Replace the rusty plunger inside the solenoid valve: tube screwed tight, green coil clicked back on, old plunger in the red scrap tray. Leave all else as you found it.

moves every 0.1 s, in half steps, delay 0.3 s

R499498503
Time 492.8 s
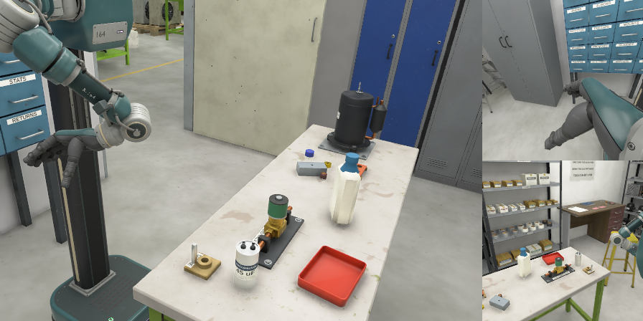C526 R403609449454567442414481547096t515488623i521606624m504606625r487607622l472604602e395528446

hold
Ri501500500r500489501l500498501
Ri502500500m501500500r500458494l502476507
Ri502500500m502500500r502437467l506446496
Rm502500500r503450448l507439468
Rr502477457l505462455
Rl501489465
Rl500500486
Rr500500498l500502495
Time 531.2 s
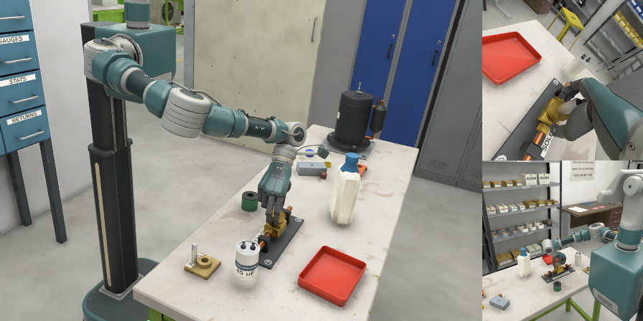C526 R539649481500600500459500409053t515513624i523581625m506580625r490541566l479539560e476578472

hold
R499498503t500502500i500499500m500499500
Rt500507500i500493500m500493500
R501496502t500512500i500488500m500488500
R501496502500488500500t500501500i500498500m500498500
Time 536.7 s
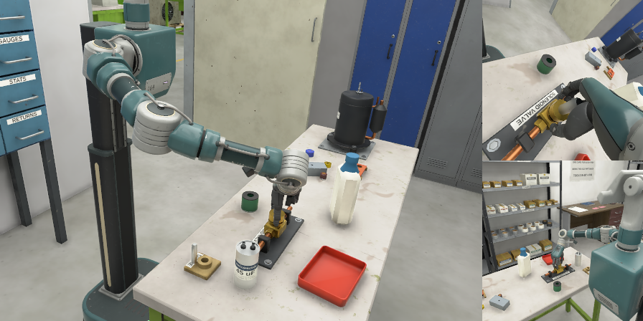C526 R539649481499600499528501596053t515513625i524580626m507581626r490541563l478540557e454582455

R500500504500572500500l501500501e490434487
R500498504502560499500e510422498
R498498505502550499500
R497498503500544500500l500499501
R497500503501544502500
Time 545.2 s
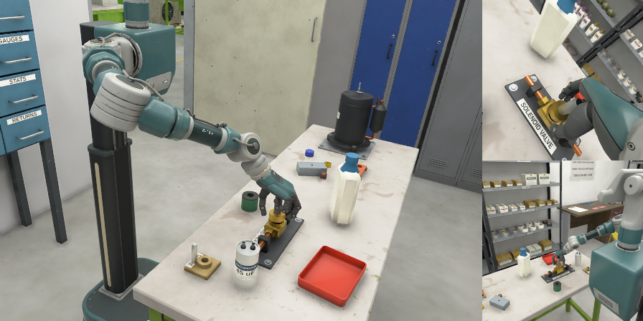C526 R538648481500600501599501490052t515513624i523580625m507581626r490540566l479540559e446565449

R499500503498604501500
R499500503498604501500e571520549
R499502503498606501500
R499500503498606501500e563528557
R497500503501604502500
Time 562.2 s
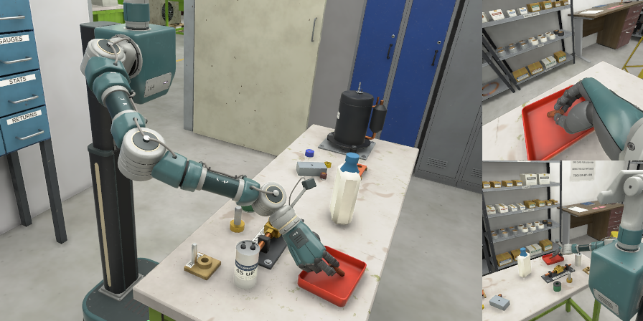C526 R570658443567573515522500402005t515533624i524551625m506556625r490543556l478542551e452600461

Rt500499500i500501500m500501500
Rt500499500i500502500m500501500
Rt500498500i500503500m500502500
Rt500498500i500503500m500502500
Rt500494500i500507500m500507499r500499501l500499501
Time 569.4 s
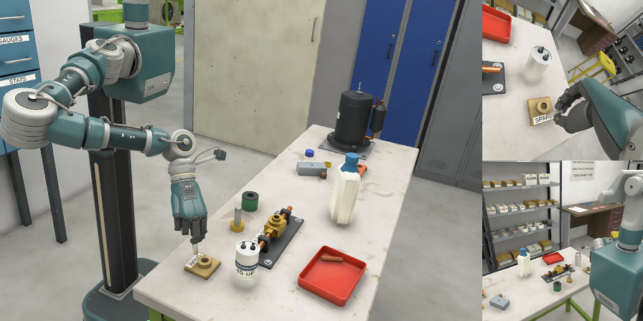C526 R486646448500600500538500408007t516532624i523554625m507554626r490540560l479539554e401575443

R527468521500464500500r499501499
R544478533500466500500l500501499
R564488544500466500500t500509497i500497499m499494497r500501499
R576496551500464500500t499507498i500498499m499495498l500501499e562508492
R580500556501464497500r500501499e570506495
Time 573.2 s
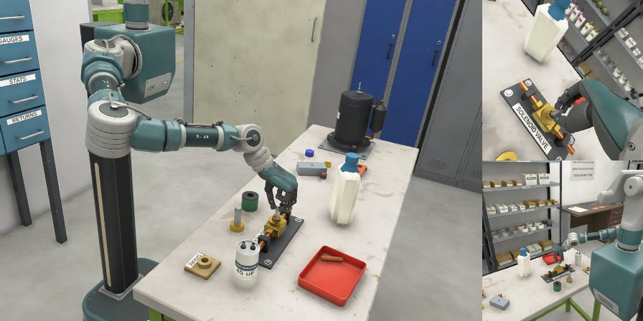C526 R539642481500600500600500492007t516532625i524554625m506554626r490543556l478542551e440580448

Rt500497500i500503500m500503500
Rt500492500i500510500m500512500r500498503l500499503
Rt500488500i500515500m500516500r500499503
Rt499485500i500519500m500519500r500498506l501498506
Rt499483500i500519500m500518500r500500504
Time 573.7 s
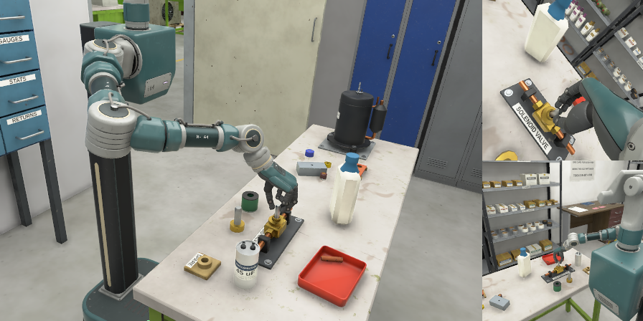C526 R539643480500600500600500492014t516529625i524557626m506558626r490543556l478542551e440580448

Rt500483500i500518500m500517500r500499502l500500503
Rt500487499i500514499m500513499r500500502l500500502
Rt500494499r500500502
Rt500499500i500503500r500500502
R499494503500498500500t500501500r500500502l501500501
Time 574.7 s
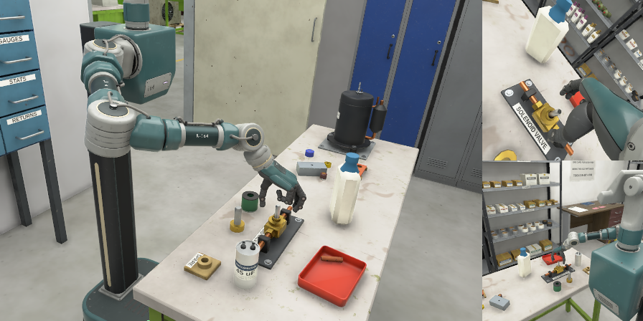C526 R539640480500600500600500497073t515503624i524591626m507591625r490541565l479539559e440579447

R478482510500464500500
R471492513500464500500
R466498513500464500500
R465500514500464500500e480494494
R467500515500464500500
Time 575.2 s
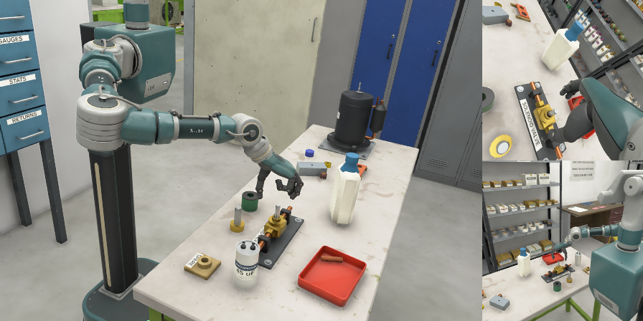C526 R535634482500600500596500527073t515503624i524591626m507591625r490540566l479539559e435575445

R467500515500464500500
R465502516500462500500
R465502514500462500500
R466502513500464500500
R467502515501464502500
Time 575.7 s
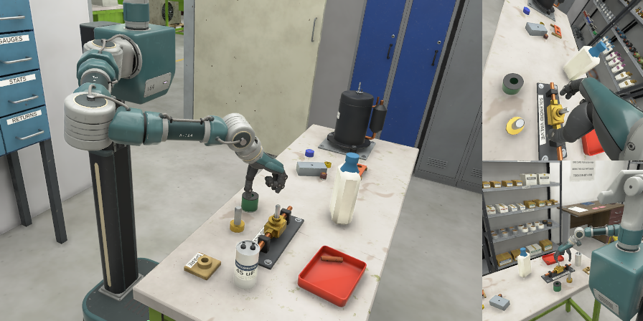C526 R527634485500600500583499555073t515503624i524591626m507591625r490540566l479539559e431575444

R467502515500464500500
R466504513498464501500
R466512513498464501500
R469526514500466500500
R476538511500474500500e503512503
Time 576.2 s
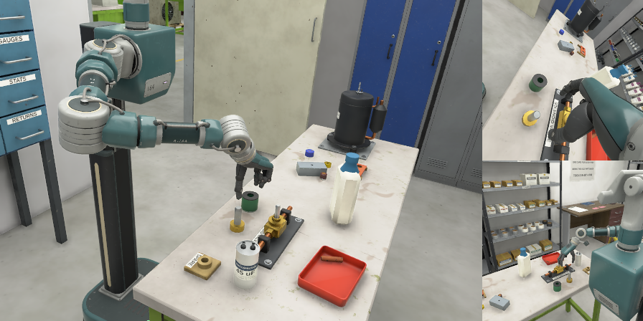C526 R518635488501600500559499581073t515503624i524591626m507591625r490540566l479539559e428577444

R485544507501486502500
R495536504
R497526503
R499514503
hold
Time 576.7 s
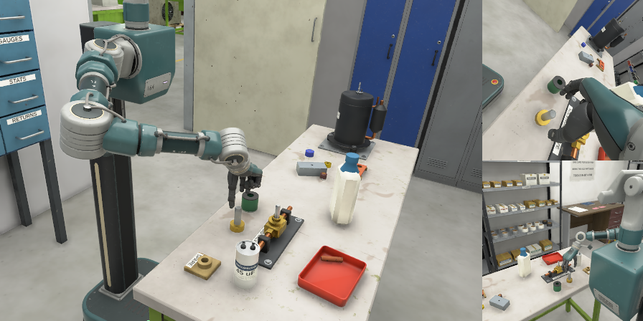C526 R512644490500600501539500592073t515503624i524591626m507591625r490540566l479539559e428580445

hold
hold
R500508504t500506500i500496500m500495500
R500518504
R502532504t500506500i500496500m500495500
R502544504t500505500i500495500m500495500
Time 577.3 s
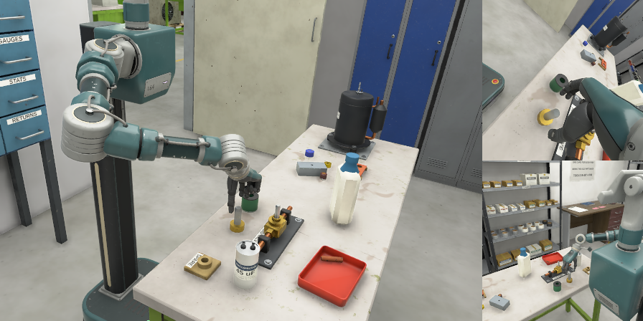C526 R512647490500600501539500592073t515503624i524591626m507591625r490540566l479539559e429582445

R500548504t500505500m500495500
R499548503t500505500i500495500m500495500
R499544503t500504500i500495500m500495500e507514506
R499538503t500504500i500495500m500495500
R499526503t500504500i500495500m500495500
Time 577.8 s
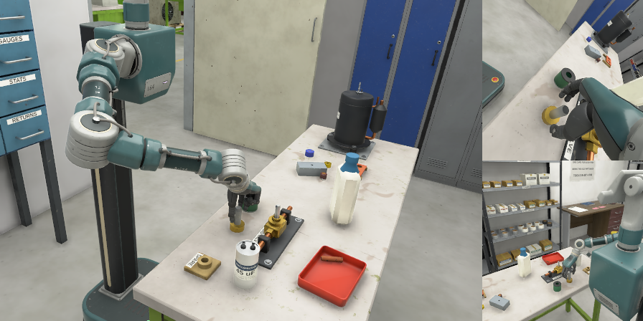C526 R512657491499600501540500592056t515512624i524583626m507582625r490540566l479539559e430586446

R497518503t500504500i500495500m500495500
Rt500504500i500494500m500495500
Rt500504500i500494500m500495500
Rt500498500i500494500m500495500
Rt500498500i500494500m500500499
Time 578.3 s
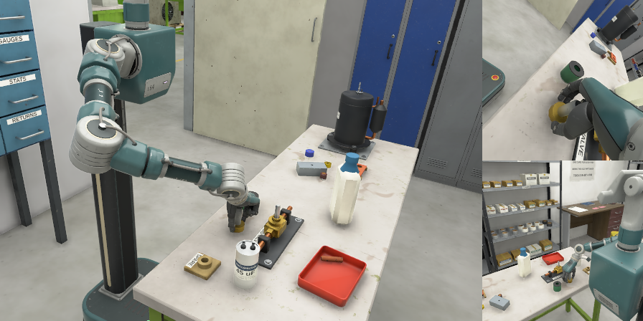C526 R512666491500600501540500592041t515518624i524574626m506574625r490540566l479539559e432590448

Rt500502500i499499500m500499500
Rt501513498i499497499m500496499r500500499l500500499
Rt501521496i499494498m500491498r500500497l500500497
Rt501516497m500493498
Rt501517497i499492498m499491497r500500497
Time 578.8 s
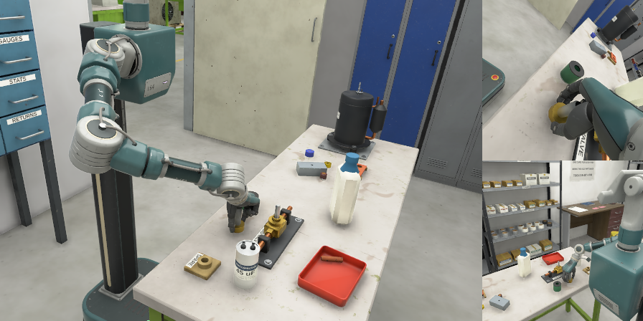C526 R512665491500600501540500592039t515517624i524569626m506572625r490540566l479539559e432590448

R499490503499496498500r500500497l501501498
R499478503499488498500l501501498
R501458502500478500500r500500497l501501498
R502444504500470500500r500500497l500500498
R500434504500466500500t501518496i499492498l500500498
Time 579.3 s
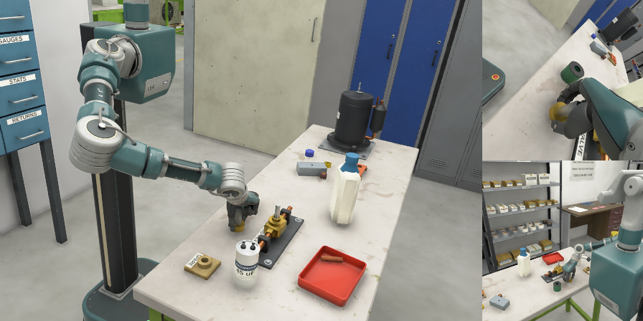C526 R512664491500600500536500593036t515520624i524569625m506571625r490540561l479540555e432589448

R499430503498464501500t501521496i499491498m500490497r500501498l500500498
R499430503499464503500t501523494i499489497m500489496l500501498e527470501
R501430502501464502500t501524494m500488496r499501499
R504436500500464500500r499501499
R511444500500464500500l500501499
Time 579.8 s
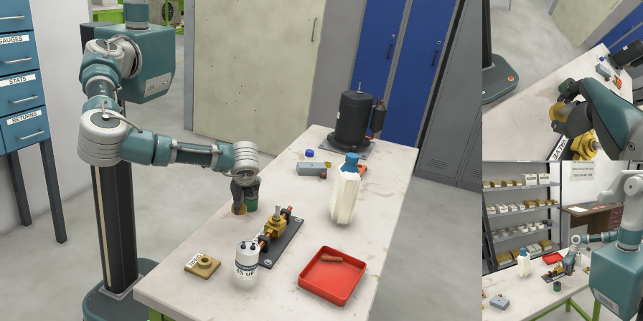C526 R512648491500600500508500600035t515520624i524569625m506571625r491540558l479540552e436585447

R520458495500464500500
R530470493500462500500r500501499
R541482488498462501500
R546490486498464501500e570490538
R550498484498464501500e576490547
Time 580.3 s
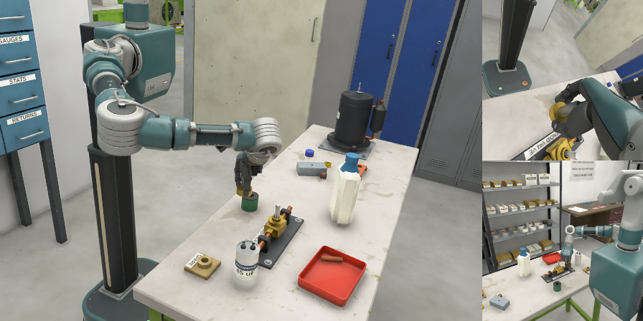C526 R515634490500600501474499597035t515520624i524569625m506571625r490541557l478542551e445579450

R552500483498464501500e580492556
R552500485498464501500e580494565
R550498484499464498500e577492568
R543504487499468498500e564494570
R533510490497476499500e557498567
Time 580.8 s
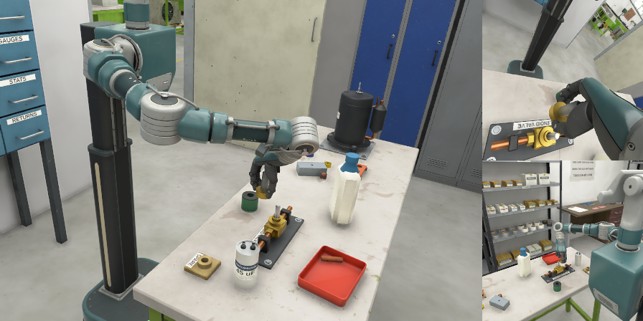C526 R529632485499600501442499582035t515520624i524569625m506571625r490542556l478542551e465577461

R517512494497486499500
R504512500
hold
hold
R497498503
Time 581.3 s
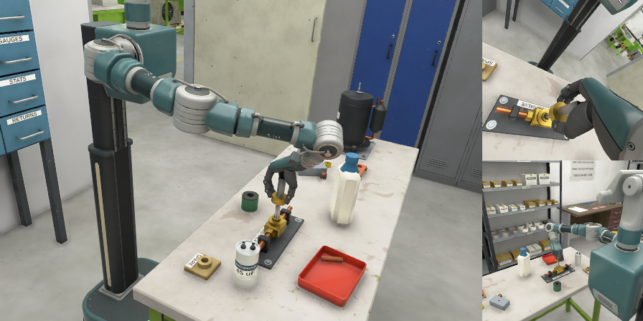C526 R538635482500600500426500567035t515520624i524569625m506571625r490542556l478542551e480576477

hold
R497500503500498500500
R497506503
R495514504
R495522504
R497526503
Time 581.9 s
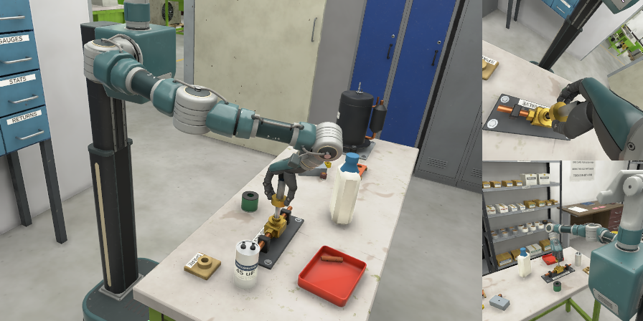C526 R538636481500600500425500567035t515520624i524569625m506571625r490542556l478542551e480577477

R497528503
R497528503
R496526502
R497520503
R497514503
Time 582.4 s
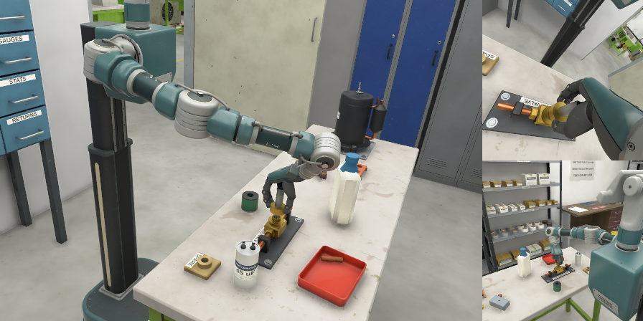C526 R538643482500600500425500567035t515520624i524569625m506571625r490542556l478542551e481580479

R495510504
R498506505
hold
R498502505
hold
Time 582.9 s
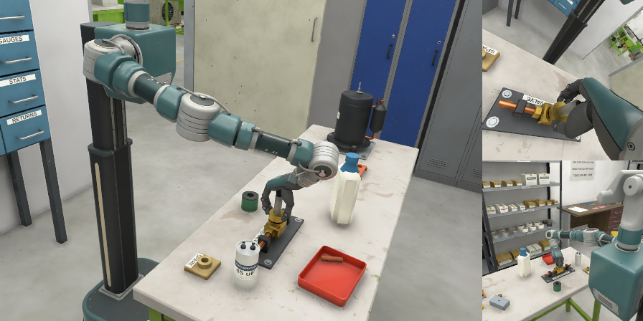C526 R538648481500600500425500567035t515520624i524569625m506571625r490542556l478542551e482583482

hold
hold
hold
hold
R498502505500516500500
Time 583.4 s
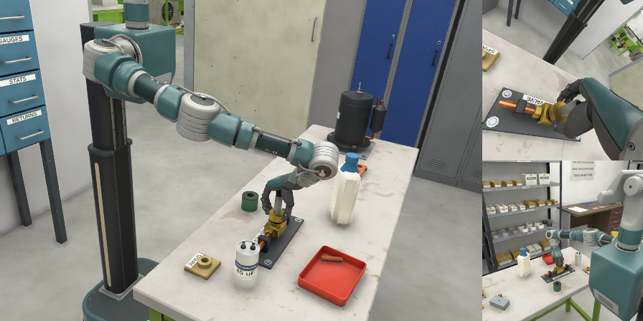C526 R538648481500600500425500567035t515520624i524569625m506571625r490542556l478542551e482583482

R500504504500534500500
R500504504500556500500
R500504504499576498500e448508434
R502504504499590498500
R501504502500600500500
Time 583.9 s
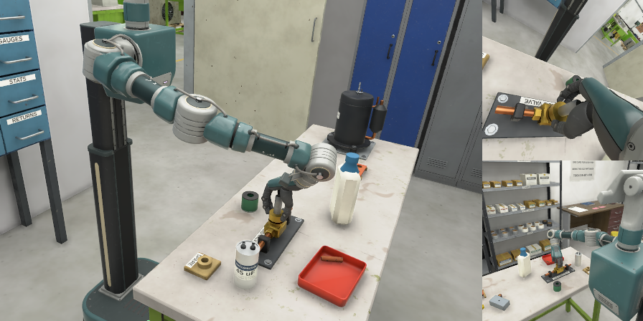C526 R538648481500600500443500582035t516520624i524569625m506571625r490542556l478542551e478584477

R501504502500604500500e406510424
R501504502501604497500
R501504502501602497500t499523494r500501500
R500502500499600498500e425484455
R500502500499588498500e447462465
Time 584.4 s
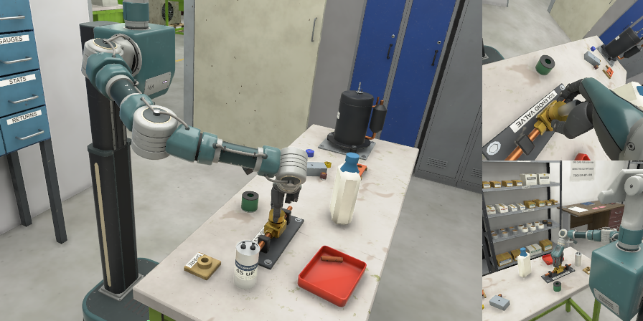C526 R538648482499600499520501598035t516520624i525569625m506571625r490542556l478542551e461586460

R498502501501574497500
R498500501502568499500
R498500501500564500500e489468490
R498500501500560500500
R496500502500558500500
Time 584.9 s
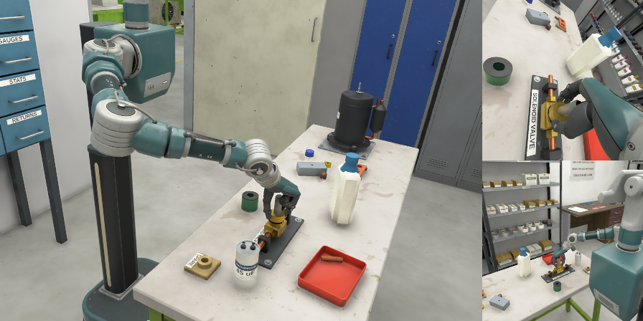C526 R539648482500600500588500548035t515520624i524569625m506572625r490543556l478542551e442578448

R496500502500564500500
R496498502500574500500
R498498501500582500500e524520513
R498498501498590501500
R498496501498598501500e555522530
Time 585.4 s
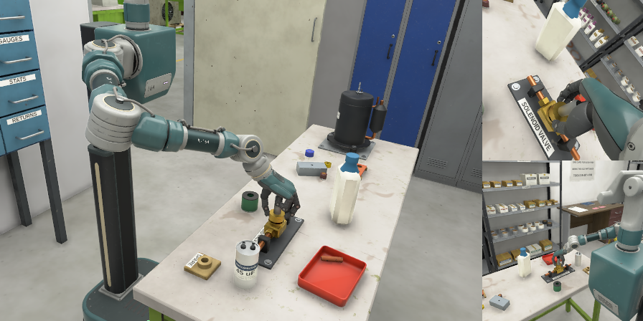C526 R539648481500600500599500489035t514521624i524570625m506572625r490543556l478542551e442578448

R498496501498602501500
R496494502498602501500e569522546
R496494502498600501500
R496494502499600503500e568522557
R495494502501602502500
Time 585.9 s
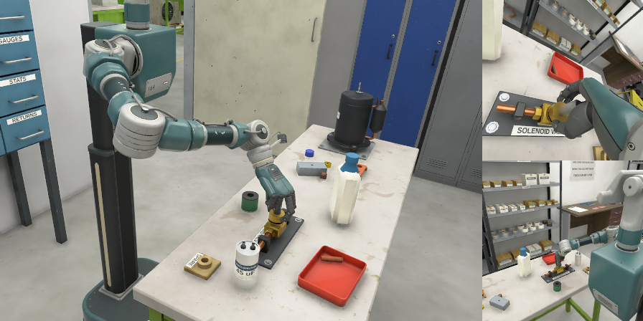C526 R539648481501600500560500420035t515521624i525570625m506572625r490543556l478542551e453583454

R495494502500598500500e560512559
R495494504498582501500e553490549
R495494504499562503500e541480536
R495494504501534502500
hold
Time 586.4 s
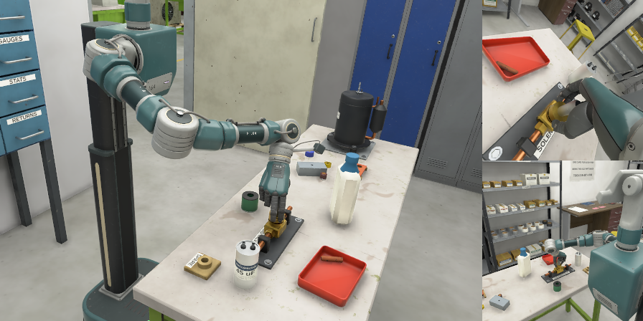C526 R539648481501600500473500404035t515521624i525570625m506572625r490543556l478542551e470588469

hold
Rt500517496i498491498m500490497
R496496506500498500500t500506499i499497499m500497499
R496496506500494500500t499500500i500501500m500501500
R498498505502486499500t499499500i500501500m500501500
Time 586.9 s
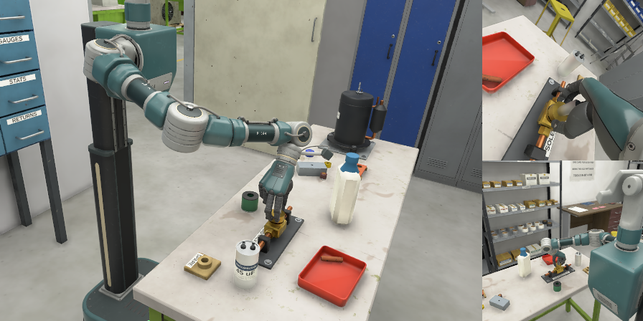C526 R539648481500600500453500412035t516520624i525570625m506572625r490543556l478542551e475586473

R497500503502460499500t498498500i500501500m500502500e486486478
R497500503500432500500t499498500i500501500m500502500
R499500503500412500500t499495500i500506500m500505500r500499501l500499501
R502502504503400501500t499494500i499509500m500506500r500498504e448472444
R500500504503396501500t499496500l501498505
